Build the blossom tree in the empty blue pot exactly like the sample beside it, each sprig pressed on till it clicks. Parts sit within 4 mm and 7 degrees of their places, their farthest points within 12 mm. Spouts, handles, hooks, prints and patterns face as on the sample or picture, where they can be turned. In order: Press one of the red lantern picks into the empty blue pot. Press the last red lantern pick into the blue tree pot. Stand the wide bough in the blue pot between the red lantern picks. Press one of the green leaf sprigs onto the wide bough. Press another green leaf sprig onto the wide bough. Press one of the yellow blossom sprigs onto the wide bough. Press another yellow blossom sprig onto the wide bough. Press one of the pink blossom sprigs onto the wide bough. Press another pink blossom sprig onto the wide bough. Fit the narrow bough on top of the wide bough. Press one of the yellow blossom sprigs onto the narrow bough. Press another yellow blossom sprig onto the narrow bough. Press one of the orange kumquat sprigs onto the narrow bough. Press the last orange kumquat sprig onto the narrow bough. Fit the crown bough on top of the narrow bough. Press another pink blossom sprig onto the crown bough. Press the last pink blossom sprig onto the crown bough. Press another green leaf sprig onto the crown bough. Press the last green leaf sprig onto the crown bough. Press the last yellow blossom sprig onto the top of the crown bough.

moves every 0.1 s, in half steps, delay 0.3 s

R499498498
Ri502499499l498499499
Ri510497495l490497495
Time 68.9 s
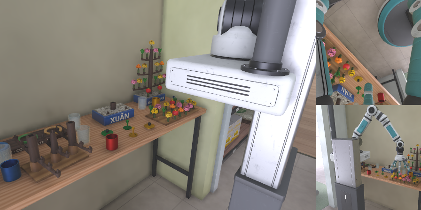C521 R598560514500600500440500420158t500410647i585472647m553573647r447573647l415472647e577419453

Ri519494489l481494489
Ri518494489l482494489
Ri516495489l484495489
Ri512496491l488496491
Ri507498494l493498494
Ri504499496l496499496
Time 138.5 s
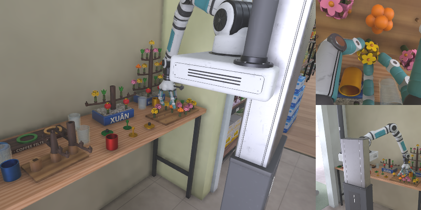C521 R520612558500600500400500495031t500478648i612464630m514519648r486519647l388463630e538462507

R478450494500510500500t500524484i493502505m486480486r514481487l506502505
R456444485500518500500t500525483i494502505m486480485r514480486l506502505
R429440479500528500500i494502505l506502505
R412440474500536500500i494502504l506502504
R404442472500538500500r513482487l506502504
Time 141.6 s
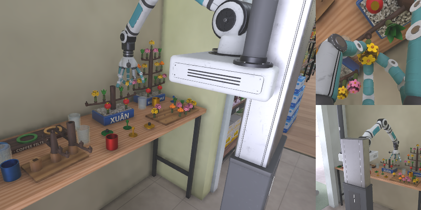C521 R462578542500600500429500570022t500482644i595469643m511516645r489516644l410471645e514448485

R504508499
R502508499
R502508499
R502508499
R502508499
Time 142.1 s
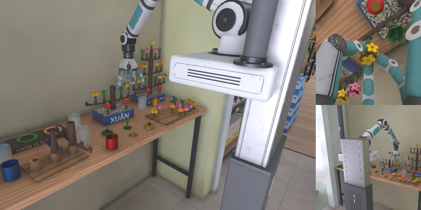C521 R462580542500600500429500570022t500482644i595469643m511516645r489516644l410471645e513449486

R502508499
R503508500
R503510500
R503512500m485481485
R503508500
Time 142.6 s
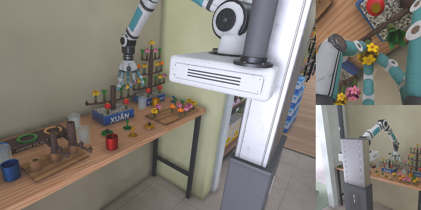C521 R462583542500600500429500570021t500482644i595469643m511516645r489516644l410471645e513451486

R504510499m485480484r515481485
R504512499
R504516499t500526482m484479483r516480484
R503518498
R503518498t500528481m484479484r515479485
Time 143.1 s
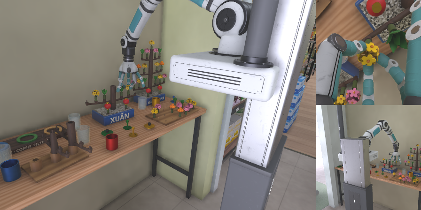C521 R462585543500600501429499570023t500481644i595469643m512516645r488516645l410471645e512452487

hold
hold
R502512496t500515491i503499498m491488493r509489493
R504508495t500501500i501500500m500499500r501499500
R504504495t500500499m500499500r501500500
R502500496t500500499m500500499r500500499
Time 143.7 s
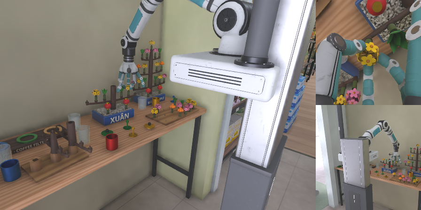C521 R462585543500600501429499570026t500480645i595469643m512517645r487517645l410471645e512453488

R502498496t500501499m500500499
R502496496t500500499m500501499r500500499l498500499
R502494496t500496500i504498497m503504500r498504500l495498497
R502490499t500493501i510496493m504506501r496506501l488496493
R502478499t500493501i512496491m504505501r496506501l487496492
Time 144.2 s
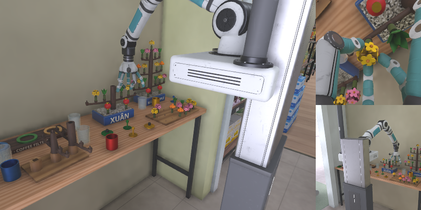C521 R462584543500600500429500570031t500477645i595470643m514519645r486519645l410471645e512452487

R504462499t500496501i512496491r498503501l484495490
R514442502500504500500i508497493m501501501l488496491
R529432505500510500500i507498494l492497493
R560446510500522500500l497499497
R588472514500534500500t500501500l496499496
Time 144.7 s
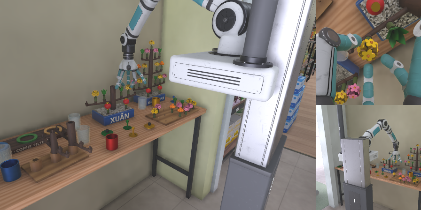C521 R462580542500600500429500570045t500469646i606466636m518524646r482525646l396466636e514449486

R606500518500540500500t500502499m498498499r501498499l496499496
R613520520499542498500t500501500m500499500r500499500l496499496
R613534520499542498500t500501499m499498499r501499499
R609540518500542500500t500504499i498500501m497496499r503497499l498499498
R608544516500542500500t500500501i501500499m500501501r500500501l496499496
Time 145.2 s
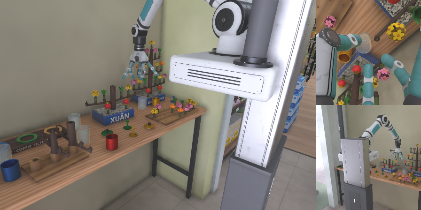C521 R479570545500600501447499585044t500470646i612464630m518525647r482524646l391465633e524438485

R606548518500540500500m501501500r499501501
R603552517502538499500m502502501l496499496
R602556516502538499500t500499500m501501500
R601558514500538500500
R596560515500536500500
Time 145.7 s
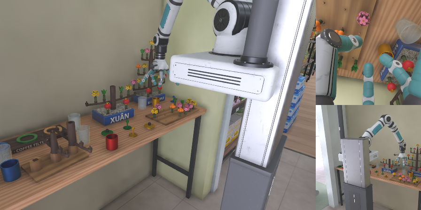C521 R506580550500600500480500598040t500472646i612464630m516523646r483523646l392465633e536439493

R582556513502530499500
R566548511502524499500
R542536506500518500500
R524524502500510500500
R512512499
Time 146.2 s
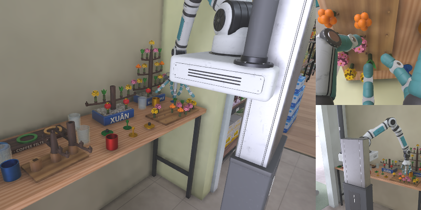C521 R534597556500600500517500599044t500470646i613464629m518524647r482524647l392465633e547448503

R503502498502500499500
hold
hold
hold
hold
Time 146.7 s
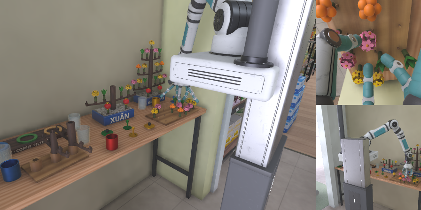C521 R541604557500600500526500597044t500470646i613464629m518524647r482524647l392465633e551453506

hold
R498498497
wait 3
R502506496
R501514494
R499524496
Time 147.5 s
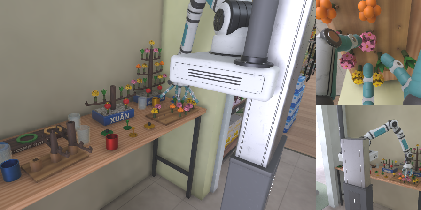C521 R540604557500600500526500597044t500470646i613464629m518524647r482524647l392465633e550453506

R499530496t500501500m499499500r501499500
R500526497t500502499i499500501m498498499r502498499
R500518497t500508497i496501503m495494497r505494497l498499498
R502508499t500502500i500499500m499498500r501498500l496498496
Rt500504501i501499499m498497501r502497501
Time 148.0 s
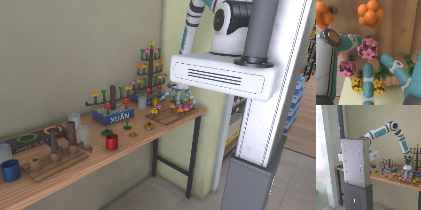C521 R540610556500600500526500597043t500471646i613464629m517524647r483524647l392465633e550456508

R502500499t500505502i502499498r503495502
R499500498t500503501m498497501r502497501
Rt500499500m497496500
R500494497t500509495i499501501m495493496r505493495l498500498
R500480497t500521488i494502505m490486490r512485489l500501500
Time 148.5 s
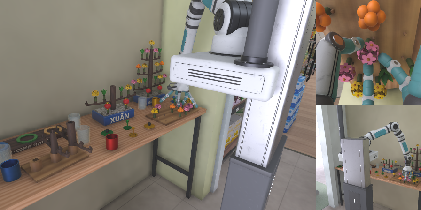C521 R540612556500600500526500597032t500477647i613463629m514520647r486519647l390464632e550459509

R498462497t500524486m489485489r513484488l504502504
R482434489500496500500t500521488i494502505m490486491r511485491l505502504
R462412479500492500500t500520488i494502505m490486490r511485490l505501504
R437410467500486500500t500520487i494502505m489484489r511483489l505501503
R419418459500480500500t500522485i494502504m488483487r512481487l505501503
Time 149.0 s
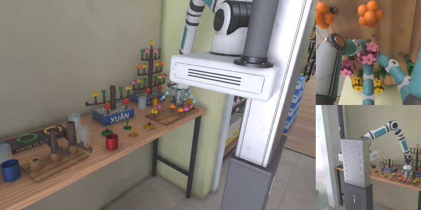C521 R540606556500600500525500597025t500481645i608465633m512517645r488517645l394466635e550455508

R408426454499478498500t500524483i494502504m487481486r513480485
R403434451497478500500t500525482i494502504m486480485r514479484l506502503
R400442448498476501500t500525482i493502504l506502504
R399448449498476501500i493502504r514479484l506502503
R396452448500476500500l505502503
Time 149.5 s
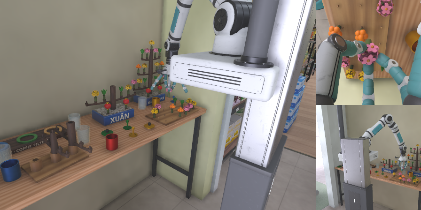C521 R520584546501600500509499600022t500482644i599468640m511516644r489516645l401468640e541438494

R394456450500476500500i496501502l503501501
R395458447498476501500t500523485i497501501m487482487r513480486l503501501
R395462447498476501500t500518489i497501501m490486490r510484489l503501501
R393466448500474503500t500521486m488483488r512482487
R393470448500474503500t500521487i498501501m489484489r512482488l502501501
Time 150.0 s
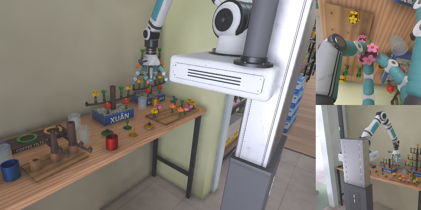C521 R491571532501600501487500599021t500482644i591470644m511516644r489516645l409470644e530430480

R392474446498474501500t500519488m490485490r511484489
R390478448498474501500t500518489m491486491r510484490
R389482446500474500500t500519488m490485490r511484489
R391488445500476500500t500518489i501500500m491487491r510485490
R391496445500474503500
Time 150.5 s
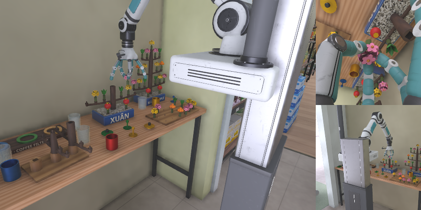C521 R461563517501600500463500593022t500482644i588471646m511516644r489516645l412471645e519430470

R390506448500474503500t500519488m490485490r511484489l499500500
R394522450498476501500
R402538454498476501500
R427552463500482503500t500522486m488483488r512481487
R452560476501488502500t500524483m487481486r514479484
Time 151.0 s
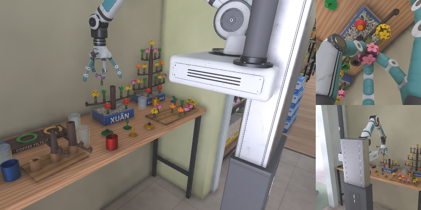C521 R433562504501600501444500583022t500482644i589471645m511516644r489516645l412471645e505438463

R479552488t500525482m486480485
R494536495500498503500t500523484m488482487r513480485l501500500
R500514500t500521487i499500500m489484489r512482488
R504502502t500518490m491486491r510485490
R504498502
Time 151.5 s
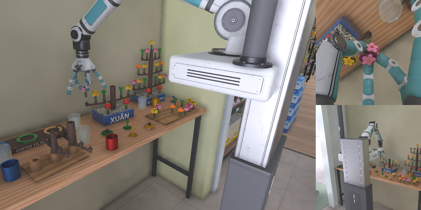C521 R415576495501600501433500574022t500482644i589471646m511516644r489516645l411471645e492455461

Rt500519489i501500500m490486491
hold
Rt500519488m490487491r510485490l499500500
R504498502m490487491
R505496504t500519489
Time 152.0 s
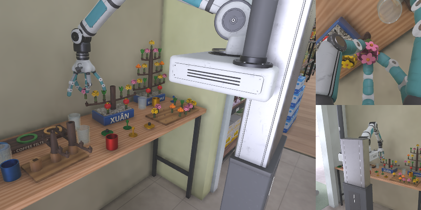C521 R415578495500600500432500574025t500480646i588471646m513516645r488516646l412471645e492456461

Rr510485490
hold
Rt500521488r511484490
hold
R504500499t500522487m490484490r512483489
R504504499
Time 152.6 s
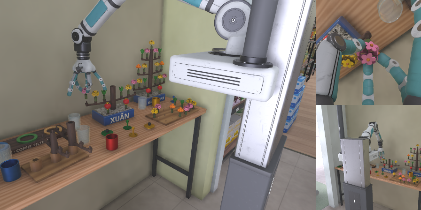C521 R415578495500600500433500574028t500479646i589471646m513518646r487517646l411471645e492456462

R503508500
R503508500
R504506502
R504506502
R503508500
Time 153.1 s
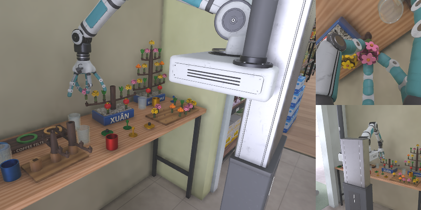C521 R415579495500600500432500574028t500479646i589471646m513518646r487518646l411471645e492456462

R502508499
R504508499
R504506499
R503506500
R500508500
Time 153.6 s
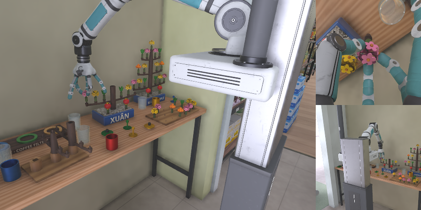C521 R415582495500600500433500574028t500479646i589471646m513518646r487518646l411471645e491458462

R500508500
R502508499
R503510500t500523486i500500499m488483489r512481488
R503512500t500526483m487481487r514479486
R503516500t500529480m485479484r515477483
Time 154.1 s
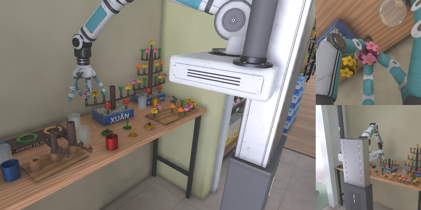C521 R415584495500600500432500574028t500479646i589471646m513518646r487518646l411471645e490460462

R504518499t500530479m484478483r516476482
R506518501
Rr517477482
hold
hold
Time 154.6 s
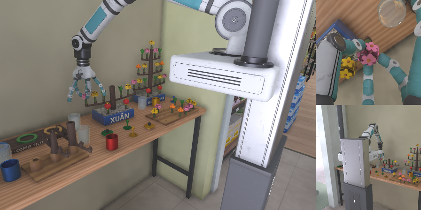C521 R415585495500600500432499574027t500479645i589471645m513518645r487518646l411471645e490461462

R506508501t500516491m491488493r509487493
R507502502t500500501m499500500r500499500
R507500502t500499500m500501500r499500500
R507496502r500501500
R506494501t500500499m500500499r500501500
R506492501t500500499i502499499m500501500r499501500l498499499
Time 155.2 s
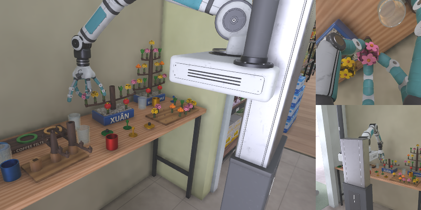C521 R415585495500600500433500574028t500478646i589471645m513518646r487518646l411471645e490461462

R506492501t500496500i504499498m503504500r497504500l496499498
R506490501t500494500i514495493m503505500r496505500l487496492
R503476500i516495491l484495490
R504460502i513496491m502502501l485495490
R520442507500498500500t500499501i507498495l489496492
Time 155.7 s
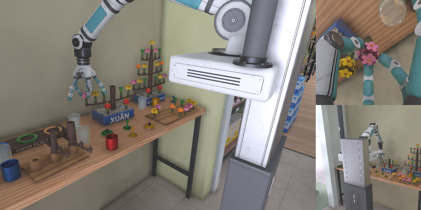C521 R415584495500600500433500574034t500475646i590471644m515520646r485520646l409471645e490460462

R542434516i505498496l492497493
R576446531500496500500
R605468543500492500500
R620488550499490498500i505498496l496499497
R623500550499492498500l497499497
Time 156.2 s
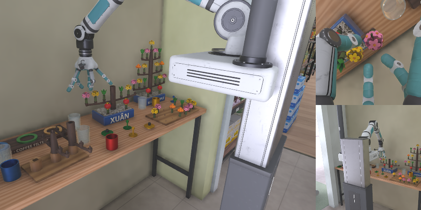C521 R419572497500600500432499573044t500470647i606466636m518524647r482524646l390464632e495450462

R622510548500492500500l497499497
R620516550502492499500
R620520550500492497500
R620522550499492498500
R622524548500492500500
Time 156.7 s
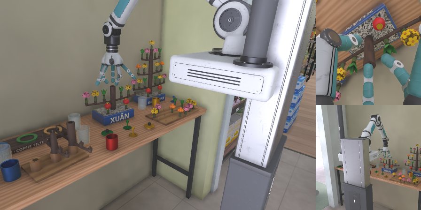C521 R450570510499600500426499568044t500470647i611464631m518524647r482525646l388464630e510436468

R622526548502492499500
R619528548502490499500
R616528548500490500500
R618530546500492500500
R619534548502492499500
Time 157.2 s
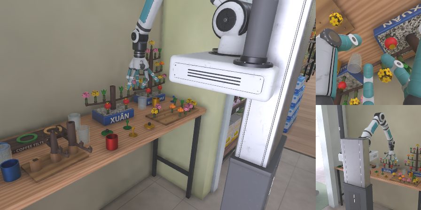C521 R479575522500600500422500562044t500470647i611464631m518524647r482525646l387463629e523432477

R617536549502492499500
R616536548502492499500
R617536545502492499500
R615538546500492497500
R613540547500492497500
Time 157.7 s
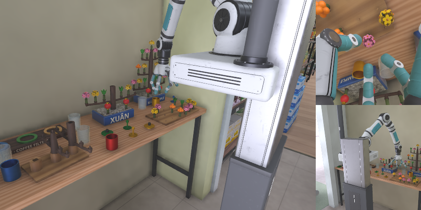C521 R514585537499600500416499555044t500470647i611464631m518524647r482525646l387463629e537435489

R611542544502492499500
R599538538502494499500
R580534530502496499500
R553528520
R530520510500498500500
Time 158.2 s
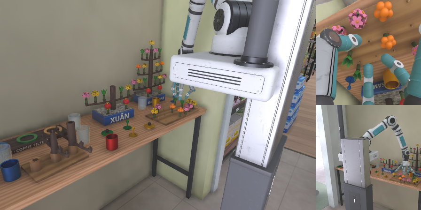C521 R544596550500600500412500548044t500470647i611464631m518524647r482525646l387463629e553444502

R512508503
hold
R502498499502500499500
R500498497
hold
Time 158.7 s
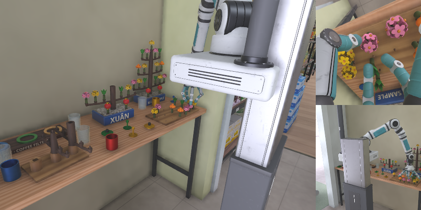C521 R558603555499600500411500545044t500470647i611464631m518524647r482525646l387463629e561451507

hold
hold
R498498497
hold
hold
hold
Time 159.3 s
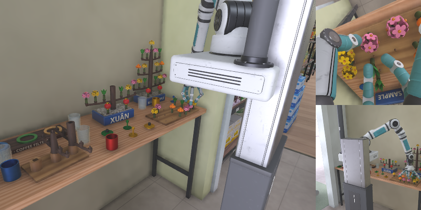C521 R558603555500600500411500545044t500470647i611464631m518524647r482525646l387463629e561451507

R500506497
R498514497
R499524498
R499530498t500502500m499498500r501499500
R500528497t500502499m499498499
R500516497t500508497i500500499m496494497r504495498l503501502
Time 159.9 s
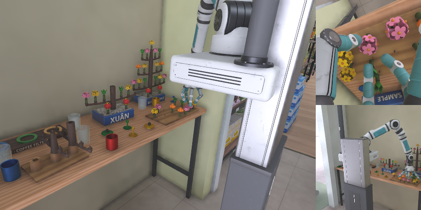C521 R557606555500600500411500545044t500470647i611464631m518524647r482525646l387463629e560452507

R500508497t500503500i502500498m498498500r501498500l500499500
Rt500505501m497496501r503496501l499500499
R500500497t500502501r503495501
R500500497t500504500m497497500r502497500
Rt500501499m499499499r501499499
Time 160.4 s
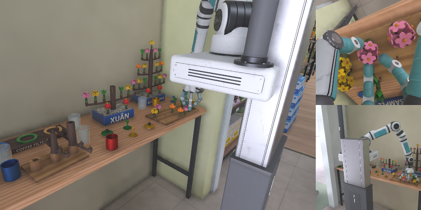C521 R557611555500600500411500545035t500475646i609465632m515521646r484522646l388463630e560457510

R500494497t500514493i501499499m492490494r507491494l500500499
R500480497t500525484i498500501m487482487r514482487l502500502
R496464498t500531479i495501504m483476482r517477482l504501504
R470452497t500528480i493502505r517477483l505501504
R438448494500502500500t500526482i494502505l506502504
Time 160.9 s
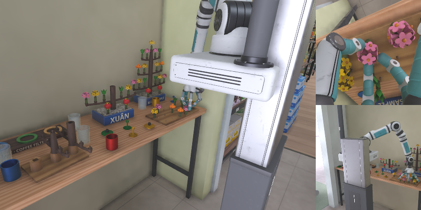C521 R557611555500600500411500545029t500479646i610464632m513518646r486519646l391465633e560457510

R408446494500504500500i494502505m486479484l505501503
R390446493500504500500i494502504r515480485l503501502
R382450494500504500500
R381452492
R380454493498504501500i496502502
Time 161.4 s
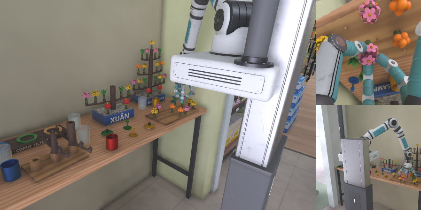C521 R545600555500600500412500547022t500483644i603466638m511516645r488516644l400467640e553448504

R380456493i494502503
R380458493501504502500
R380460493501504502500i494502503r516480485
R378462494498504501500
R381466495498504501500
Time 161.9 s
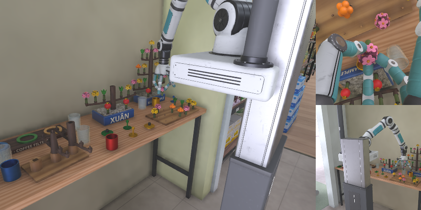C521 R509586553501600500413501550022t500483644i594470643m511516645r488516644l403468642e536443496

R395474494
R414480495501502502500
R439492496
R465500497
R486502498
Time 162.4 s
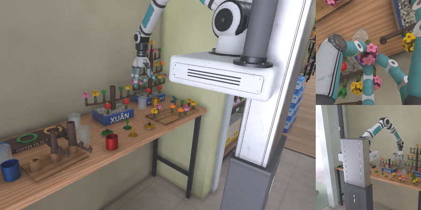C521 R477578551501600500415501553022t500483644i590471645m511516645r488516645l403468642e523446490

hold
R501498502
hold
R502500499
R503504498
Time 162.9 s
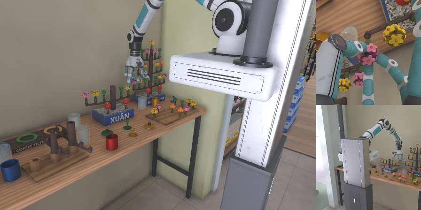C521 R470578551500600500415500553022t500483644i590471645m511516645r488516645l403468642e518449489

R503506498
R504508499
R504508499t500524483m487479484r516480484l497499498
R502510499
R502510499
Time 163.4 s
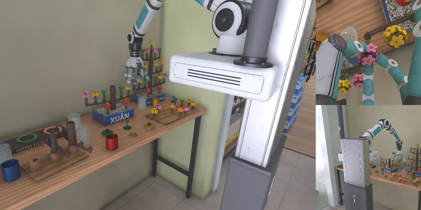C521 R470579551500600500415500553022t500483644i590471645m511516645r488516645l403468642e518449490

R502510499
R503508498
R502508499
R502508499
R502510499
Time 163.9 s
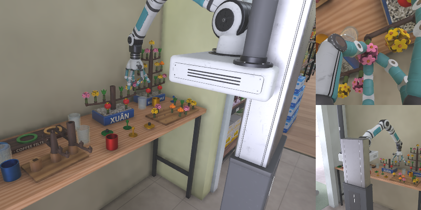C521 R470582551500600500415500553022t500483644i590471645m511515645r488516645l402468641e518451490

R504512499
R503512500
R503510500
R503512498
R503516498
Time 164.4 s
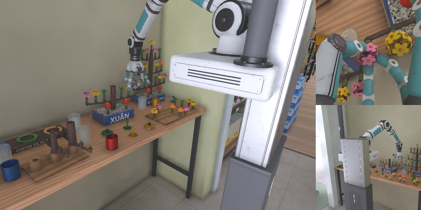C521 R471584551500600501415500553023t500482644i590471645m512515645r488516645l402468641e517453491

R503518498
R505520496
Rt500528480m484480484r516479484
R504518495
hold
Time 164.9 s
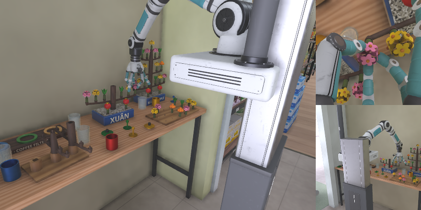C521 R471585552500600501415499553024t500480644i590471645m513516645r487517645l402468641e517454492

hold
R502512496499502498500t500515492m491488493r509488493l499500500
R501506494t500501500m500499500r500499500
R501502494t500499500m500499500r501500500
R502498496m500500499r500501500
R502496496t500501499m500500499l501500501
R502494496t500501499l500500501
